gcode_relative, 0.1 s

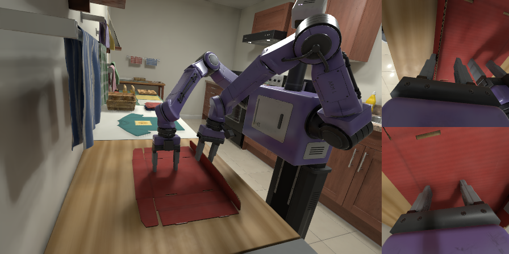R 532 -28 16, 0 13 -99, -100 -1 0, 69. L 388 -5 60, 18 0 -98, 98 0 18, 45. Base. Camera 689 623 393, -33 -90 -30, -94 31 11

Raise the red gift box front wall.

T1 G91 G1 X0.0 Y0.0 Z0.0 A0.0 B0.0 C0.0 S70.0
T2 G91 G1 X0.0 Y0.0 Z-0.9 A0.0 B-0.7 C-0.1 S35.3
